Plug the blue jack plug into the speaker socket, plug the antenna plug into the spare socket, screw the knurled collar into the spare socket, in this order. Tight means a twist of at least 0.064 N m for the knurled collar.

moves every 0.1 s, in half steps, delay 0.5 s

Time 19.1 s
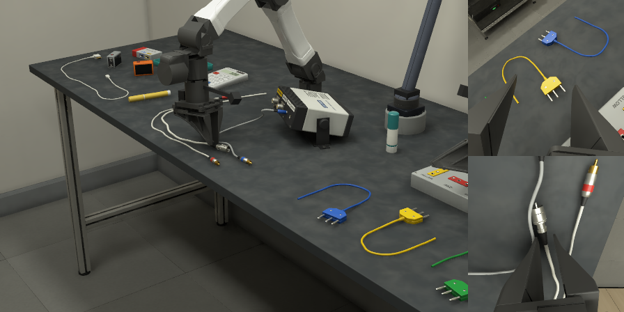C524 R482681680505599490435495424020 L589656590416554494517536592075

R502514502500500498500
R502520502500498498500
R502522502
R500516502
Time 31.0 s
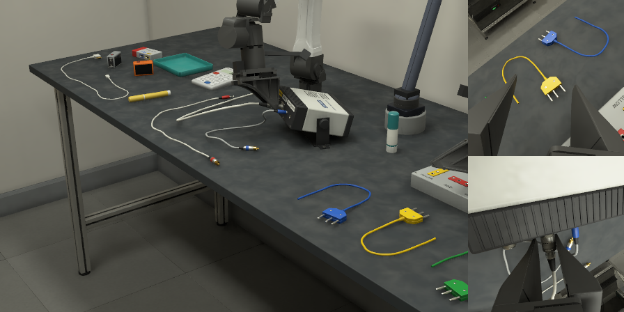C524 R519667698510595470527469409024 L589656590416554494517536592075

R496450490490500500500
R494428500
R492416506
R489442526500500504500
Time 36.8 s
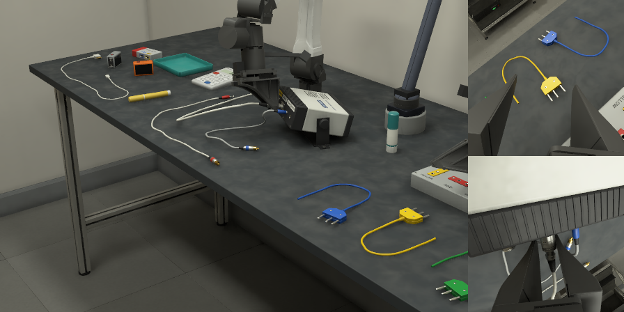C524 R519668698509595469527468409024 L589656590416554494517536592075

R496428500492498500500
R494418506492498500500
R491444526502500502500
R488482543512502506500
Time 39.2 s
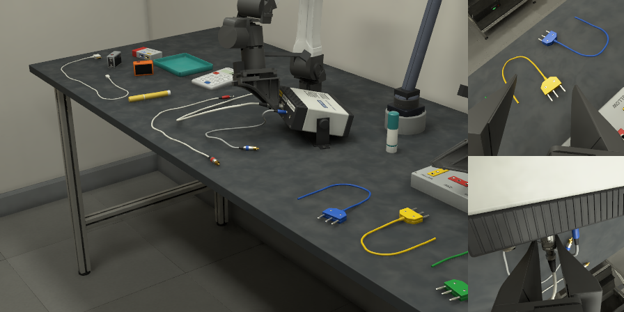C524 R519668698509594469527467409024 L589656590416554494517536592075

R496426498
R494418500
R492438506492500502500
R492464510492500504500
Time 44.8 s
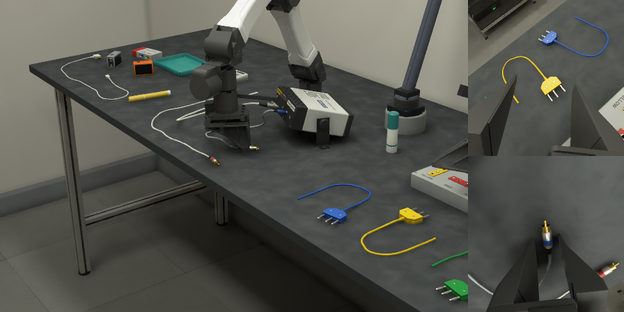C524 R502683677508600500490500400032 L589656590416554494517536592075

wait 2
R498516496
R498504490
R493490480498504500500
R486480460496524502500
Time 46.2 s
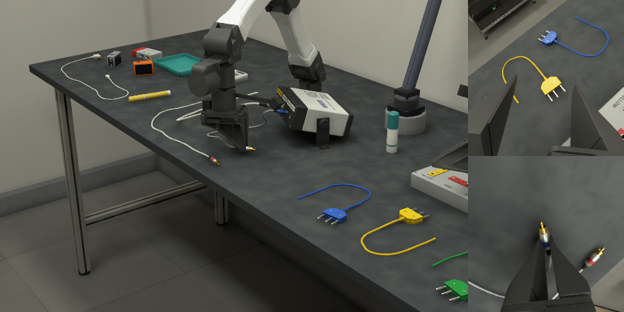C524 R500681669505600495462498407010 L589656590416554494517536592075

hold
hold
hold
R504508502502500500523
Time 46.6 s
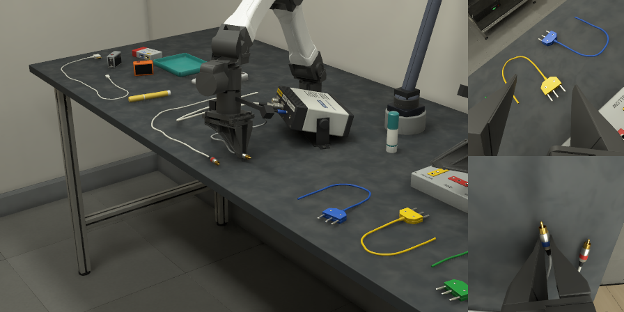C524 R498682662498599489429491430010 L589656590416554494517536592075

R502506504
R500488504
R500462508500500502500
R492420502484500511500
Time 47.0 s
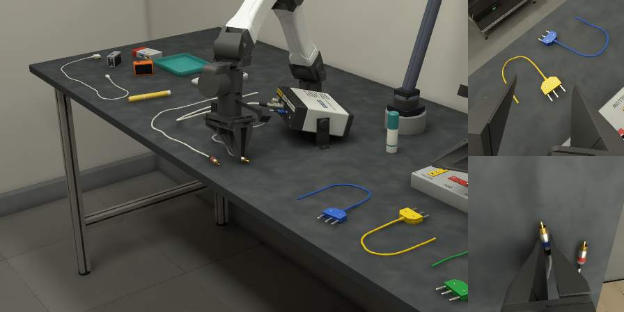C524 R498683660497599487425489435010 L589656590416554494517536592075

R480380493467502521500
R467356487449502532500
R461358487443502536500
R472386493455502530500
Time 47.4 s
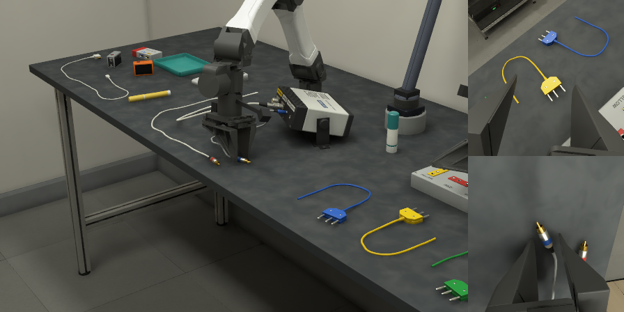C524 R497683661497599488425490435033 L589656590416554494517536592075

R484420499473502519500
R494454502
hold
hold
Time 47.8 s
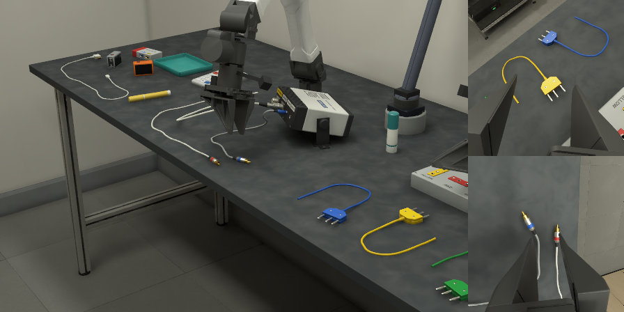C524 R494663659484593468427467440033 L589656590416554494517536592075

R500494502
R500494502498498502500
hold
hold
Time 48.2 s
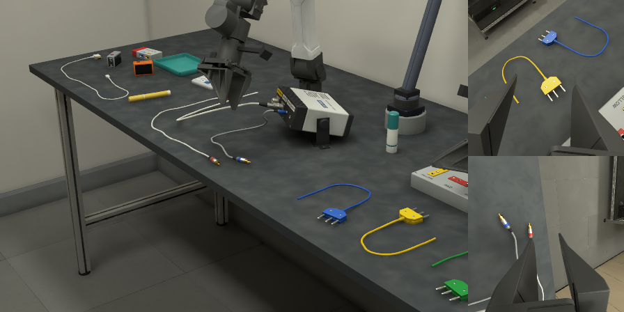C524 R491650658474585454431450448033 L589656590416554494517536592075

hold
hold
hold
hold
hold
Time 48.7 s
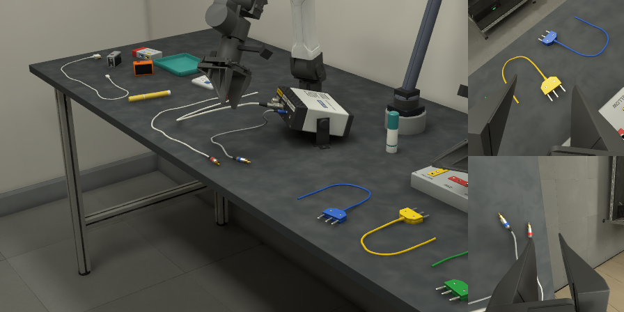C524 R491650658473584453432449448033 L589656590416554494517536592075

hold
hold
hold
hold
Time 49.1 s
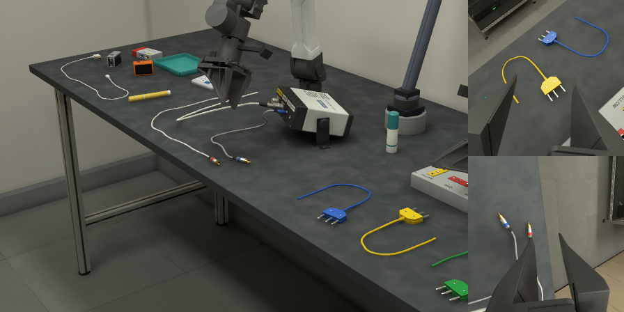C524 R491650658473584453432449448033 L589656590416554494517536592075

hold
hold
hold
hold
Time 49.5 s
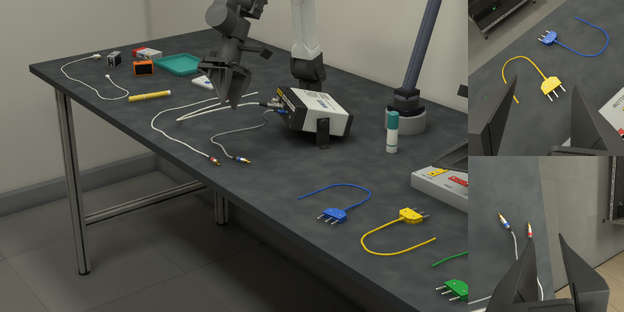C524 R491650658473584453432449448033 L589656590416554494517536592075

done
